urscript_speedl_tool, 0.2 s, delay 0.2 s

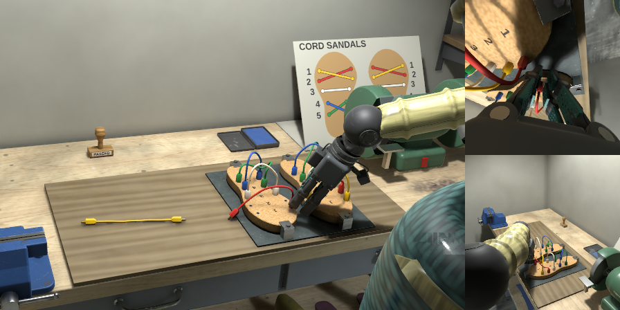R 216 741 1244, -41 90 14, -31 1 -95, 13. Camera 1652, 4 46 89, 100 -8 0

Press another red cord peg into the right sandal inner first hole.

speedl(in_tool([0.000, 0.000, 0.000, 0.00, 0.00, 0.00]), a=5)
rq_move(255)
